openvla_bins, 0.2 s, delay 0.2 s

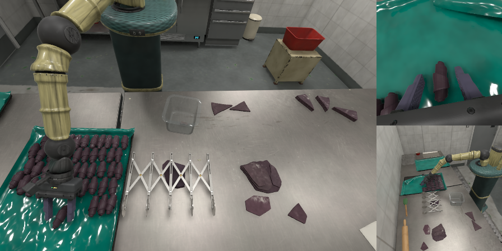R -403 283 552, -11 99 13, -99 -10 -5, 55. Camera 670, 9 -61 -79

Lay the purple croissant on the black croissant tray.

130 93 113 128 128 128 127
